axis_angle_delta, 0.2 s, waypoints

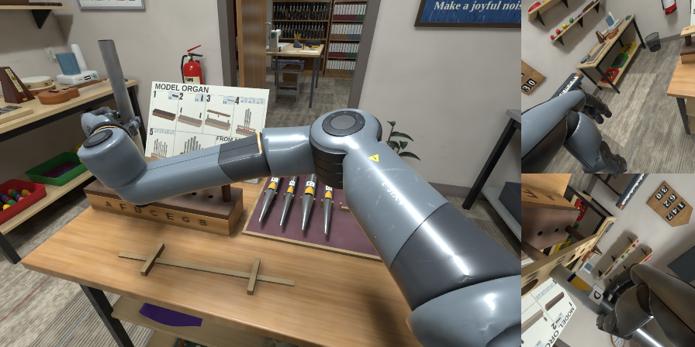R 758 2 263, 83 -55 -1, 55 83 -3, 24, tips 17 27 123, 25 69 125, 6 68 124, -14 43 57. L 458 442 288, 1 0 -100, -95 -31 -1, 68, tips 17 -4 124, 27 -89 125, 6 -89 125, -13 -40 66. Base. Head -25 33. Camera 131 -38 475, 76 -36 -54, -43 -90 0

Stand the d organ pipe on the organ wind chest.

right position: 0.1 0.0 0.0; rotation: -0.09 -1.00 -0.01 0.7; gripper: 2.8; thumb: 0.0 -0.2 0.0; index: 0.0 0.2 0.0; middle: 0.0 0.2 0.0; ring: 0.0 0.0 0.0
left position: 0.1 0.0 0.0; gripper: 6.8; thumb: 0.0 0.0 0.0; index: 0.0 -0.1 0.0; middle: 0.0 0.0 0.0; ring: 0.0 0.0 -0.1
base: 0.0 0.0 0.0
head: 0.1 0.1
